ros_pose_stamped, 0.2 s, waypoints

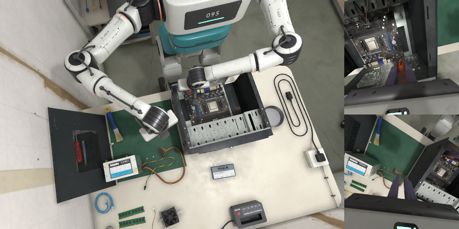R 485 -281 982, 0 0 -100, -34 94 0, 16. L 296 -103 851, -15 -1 -99, -10 -99 3, 20. Base. Camera 609 -260 1802, -22 5 -97, 25 97 -1
right_pose: {position: {x: 0.4845, y: -0.2812, z: 0.9825}, orientation: {x: -0.171, y: 0.985, z: 0.001, w: 0.001}}
right_gripper: {position: 0.0157}
left_pose: {position: {x: 0.2963, y: -0.1025, z: 0.8505}, orientation: {x: 0.996, y: -0.052, z: -0.073, w: 0.011}}
left_gripper: {position: 0.0201}
base: {forward: 0.0000, left: 0.0000, turn_left: 0.000}

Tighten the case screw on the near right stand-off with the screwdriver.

right_pose: {position: {x: 0.4845, y: -0.2812, z: 0.9822}, orientation: {x: -0.171, y: 0.985, z: 0.001, w: 0.001}}
left_pose: {position: {x: 0.2976, y: -0.1037, z: 0.8505}, orientation: {x: 0.994, y: -0.080, z: -0.079, w: 0.006}}
left_gripper: {position: 0.0000}
